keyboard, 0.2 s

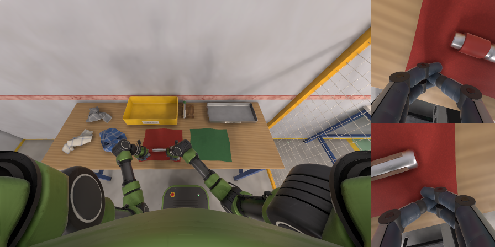R -75 865 252, 4 100 -1, 98 -4 -18, 0, tips 0 -1 138, 12 -8 141, -12 -8 141. L -285 865 254, -4 100 0, 97 4 23, 0, tips 0 -3 141, 12 4 143, -12 2 144. Base. Head 0 58. Camera 882, 0 85 53, 100 0 0

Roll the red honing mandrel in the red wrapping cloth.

R> r4 index 0 1 0 middle 0 1 0 L> r4 thumb 0 4 2 index 0 -5 3 middle 0 -3 2
